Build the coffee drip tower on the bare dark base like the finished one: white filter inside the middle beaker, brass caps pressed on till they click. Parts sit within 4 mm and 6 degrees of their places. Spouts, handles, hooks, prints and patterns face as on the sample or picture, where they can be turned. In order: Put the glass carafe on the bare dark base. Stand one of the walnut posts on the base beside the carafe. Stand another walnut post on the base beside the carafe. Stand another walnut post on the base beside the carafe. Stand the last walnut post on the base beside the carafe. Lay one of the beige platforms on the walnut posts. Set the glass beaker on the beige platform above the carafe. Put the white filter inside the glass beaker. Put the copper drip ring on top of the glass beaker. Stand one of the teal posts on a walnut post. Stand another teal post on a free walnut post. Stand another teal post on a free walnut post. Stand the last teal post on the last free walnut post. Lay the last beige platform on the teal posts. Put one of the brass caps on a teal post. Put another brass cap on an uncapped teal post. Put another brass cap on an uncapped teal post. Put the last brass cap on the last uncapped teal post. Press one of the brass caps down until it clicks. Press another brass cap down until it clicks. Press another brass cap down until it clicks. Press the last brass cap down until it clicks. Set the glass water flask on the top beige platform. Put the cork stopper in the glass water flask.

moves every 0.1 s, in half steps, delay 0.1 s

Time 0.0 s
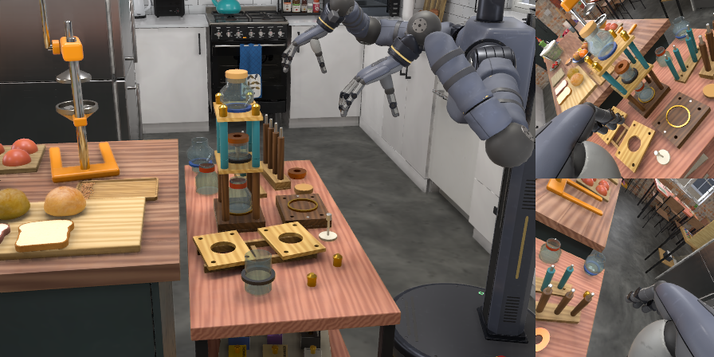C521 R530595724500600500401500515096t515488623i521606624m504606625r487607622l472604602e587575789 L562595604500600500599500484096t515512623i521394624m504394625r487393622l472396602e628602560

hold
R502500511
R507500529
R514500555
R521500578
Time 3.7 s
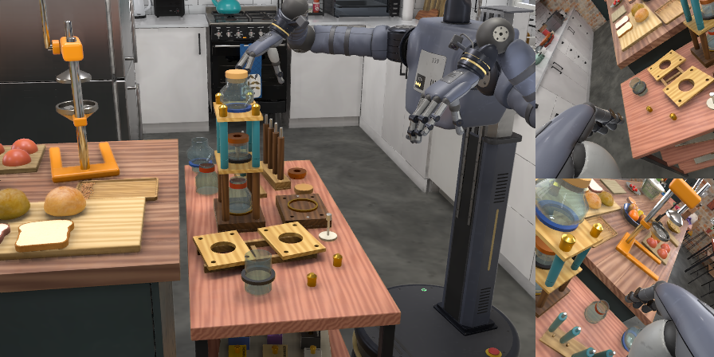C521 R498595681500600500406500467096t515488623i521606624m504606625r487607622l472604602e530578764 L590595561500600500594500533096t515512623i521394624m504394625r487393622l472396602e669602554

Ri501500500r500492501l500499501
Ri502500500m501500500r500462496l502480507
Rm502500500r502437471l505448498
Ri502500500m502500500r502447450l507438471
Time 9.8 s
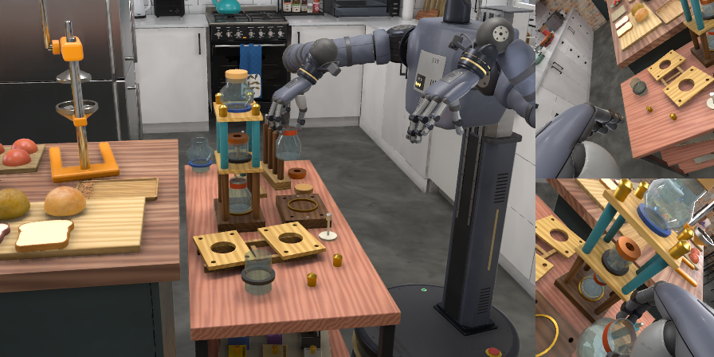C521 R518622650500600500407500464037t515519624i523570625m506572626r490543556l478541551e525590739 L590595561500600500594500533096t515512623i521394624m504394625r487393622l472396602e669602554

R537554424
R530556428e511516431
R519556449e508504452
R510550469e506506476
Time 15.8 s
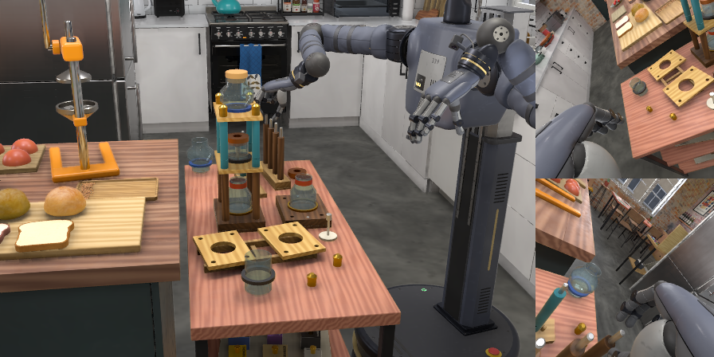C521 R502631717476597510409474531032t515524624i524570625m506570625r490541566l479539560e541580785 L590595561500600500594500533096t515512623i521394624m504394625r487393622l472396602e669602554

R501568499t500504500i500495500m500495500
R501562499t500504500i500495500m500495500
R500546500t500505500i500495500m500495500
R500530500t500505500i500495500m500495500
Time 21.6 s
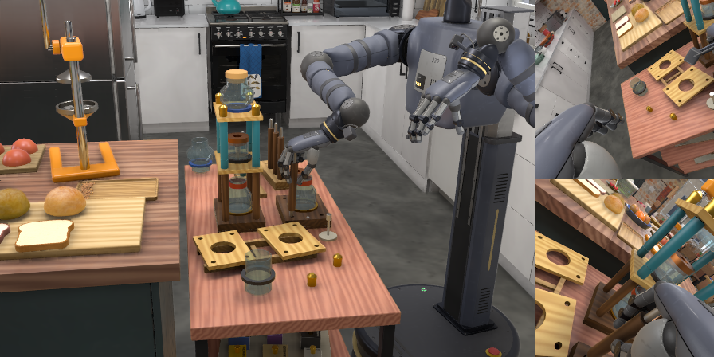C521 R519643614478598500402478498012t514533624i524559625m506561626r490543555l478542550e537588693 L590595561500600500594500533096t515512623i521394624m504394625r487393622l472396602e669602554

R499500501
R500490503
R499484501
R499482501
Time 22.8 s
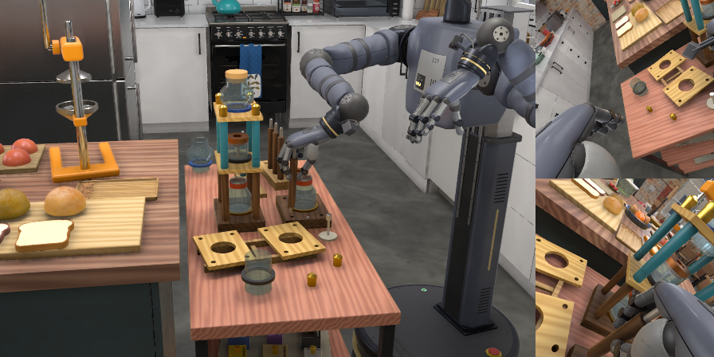C521 R519640615480598500402480499012t515533624i524559625m506561625r490543555l478542550e536587693 L590595561500600500594500533096t515512623i521394624m504394625r487393622l472396602e669602554

R501510499
R500512500
R500510500
R500508500
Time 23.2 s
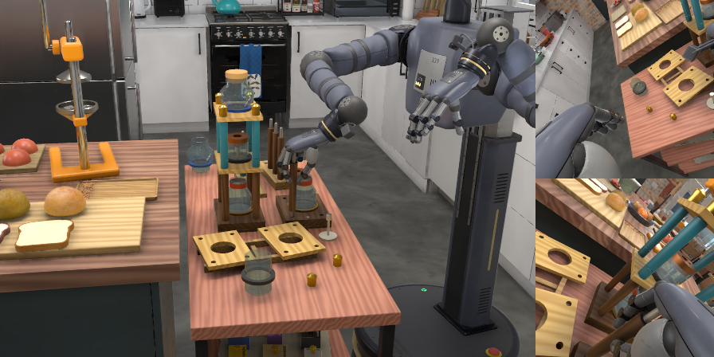C521 R519643614481598500402481499012t515533624i524559625m506561625r490543555l478542550e537588693 L590595561500600500594500533096t515512623i521394624m504394625r487393622l472396602e669602554

hold
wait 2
R501506501500500503500
R501506501499500508500
R501506501499500511500
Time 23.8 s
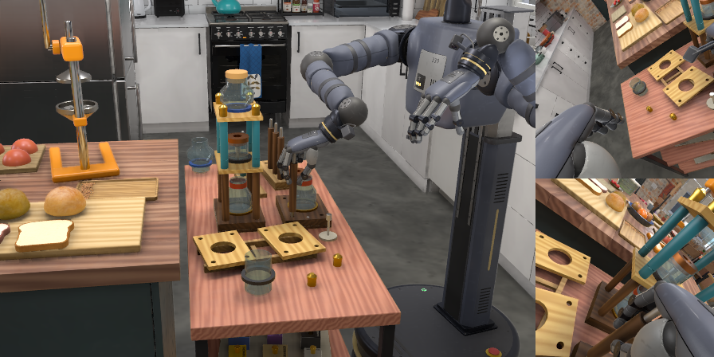C521 R519643614480598499402480499012t515533624i524559625m506560625r490543555l478542550e537588693 L590595561500600500594500533096t515512623i521394624m504394625r487393622l472396602e669602554

R500508500499500508500
R499518501e503524503
R497532503e505544503
R497542503e507540502
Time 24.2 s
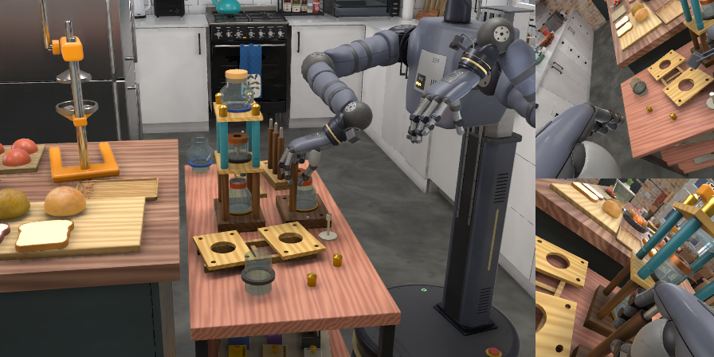C521 R519644614474597499403474498012t514533624i524559625m506561625r490543555l478542550e537590693 L590595561500600500594500533096t515512623i521394624m504394625r487393622l472396602e669602554

R497550503e507530502
R497548503t501509497m500494498
R497540503
R500536503501500499500
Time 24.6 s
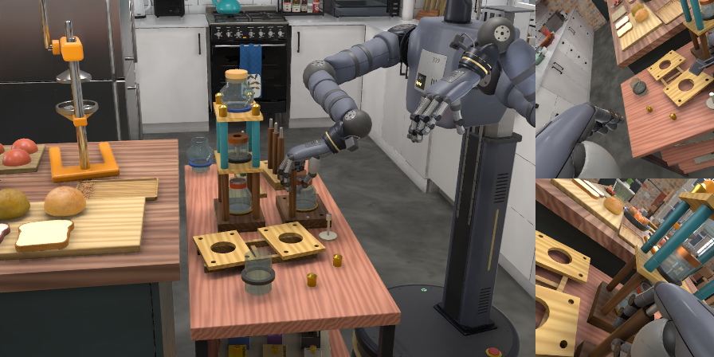C521 R519648614473596498404473499012t515534624i524559625m506562625r490543555l478542550e538595693 L590595561500600500594500533096t515512623i521394624m504394625r487393622l472396602e669602554

hold
R497536503
hold
R497532503t501507498i499496499m500495498
R499516501t500502500i500499500m500498500
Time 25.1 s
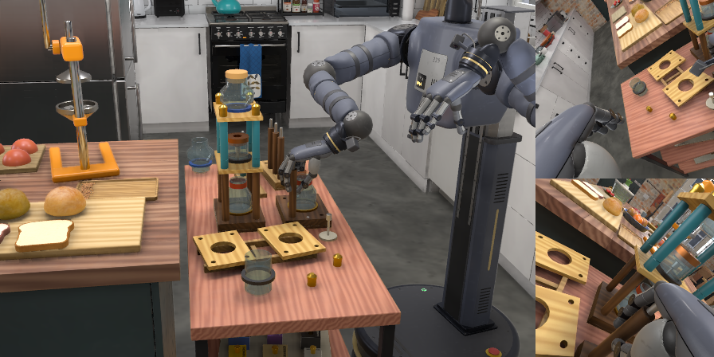C521 R519648614473596498404473499012t515535623i524560625m506562625r490543555l478542550e538595693 L591595562500600500594500533096t515512623i521394624m504394625r487393622l472396602e669602554

R499502501t500499500i500501500m500501500
R499498501t500498500i500502500m500502500
R500496503t500497500i500503500m500503500
R500480503t500496500i500504500m500504500
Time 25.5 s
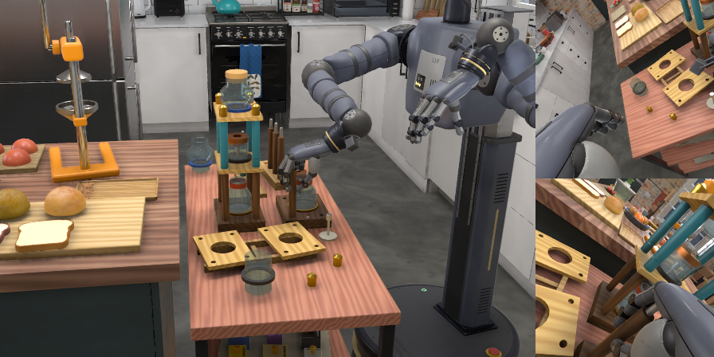C521 R519648614474597499403474499014t515533623i524561625m506563625r490543555l478542550e538594693 L590596561500600500594500533096t515512623i521394624m504394625r487393622l472396602e669602554

R500460500t500489501i500512500m500509500r500499504l500499503
R500442500t500489501i500512500
R500434500i500508500r500498507l501498506
R500432500i500502500m501502500r500499503l501499503e494470502
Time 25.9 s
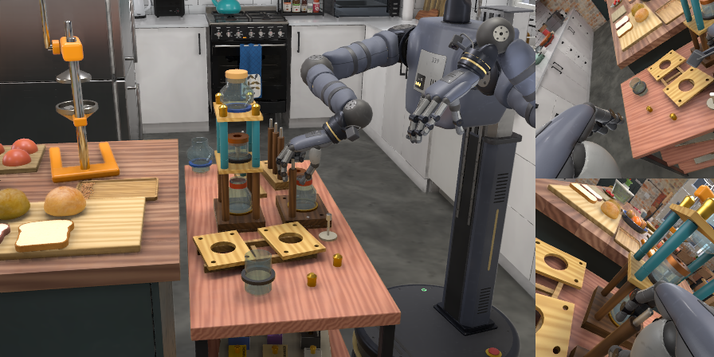C521 R519640614474596499404474499034t515524624i524572625m506572625r490542558l478541553e537590693 L590595561500600500594500533096t515512623i521394624m504394625r487393622l472396602e669602554

R500434503t500498500r500500502
R499448508500494500500r500500502l500500502e488460516
R499464520500486500500l500500503e480454531
R494474551500480500500r500500502l500500502e466450565 Le500498500
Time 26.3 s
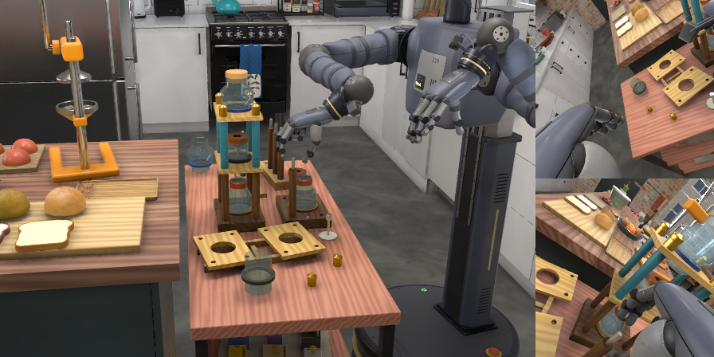C521 R519626615474596498404474497040t515520624i524574625m507574625r490541562l478540556e535582695 L590595561500600500594500533096t515512623i521394624m504394625r487393622l472396602e669602554

R490480582501476499500r500500502l500500502e459450601
R488486601501474499500r500500502e460464624
R487490608500474500500l501500501
R487490608500476500500
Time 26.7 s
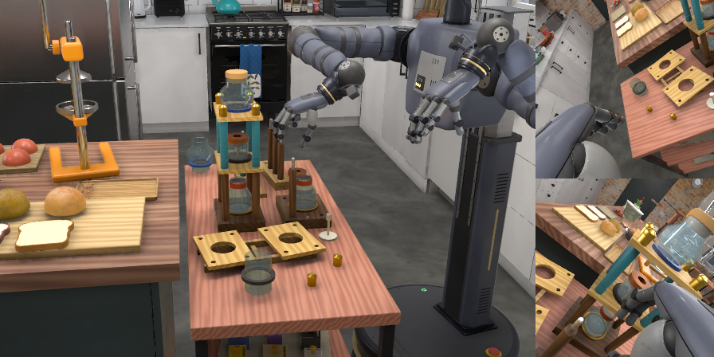C521 R517622631474597494406474480040t515520624i524574625m507574625r490541565l478539559e527572715 L590595561500600500594500533096t515512623i521394624m504394625r487393622l472396602e669602554

R487490608503476500500
R487490608503474500500
R485490610501474499500
R485492610501476499500
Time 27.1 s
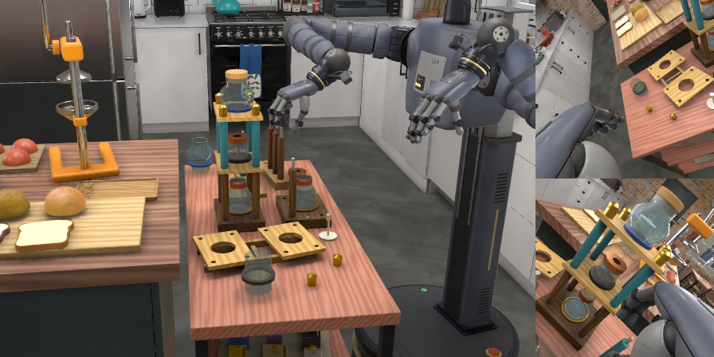C521 R514619655475596490412473462040t515520624i524574625m507574625r490541566l479540560e526569747 L590595561500600500594500533096t515512623i521394624m504394625r487393622l472396602e669602554

R484494608500476500500e556518651
R482498609500476500500
R481502611501476499500
R479504609501474499500
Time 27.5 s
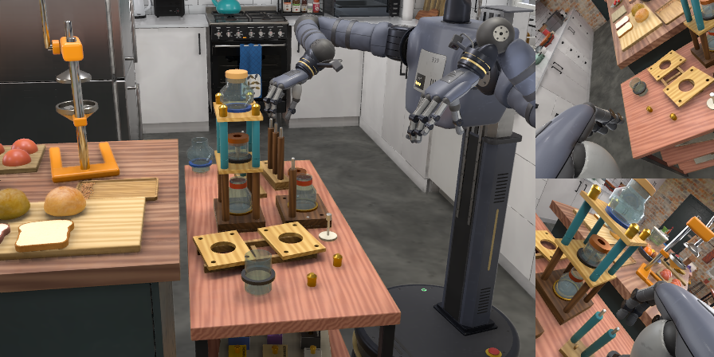C521 R511618679478596486421473445040t515520624i524574625m507574625r490541566l479540560e538572781 L590595561500600500594500533096t515512623i521394624m504394625r487393622l472396602e669602555

R477508603500474500500
R479516588500474500500
R485520567501474499500
R489522536500482500500
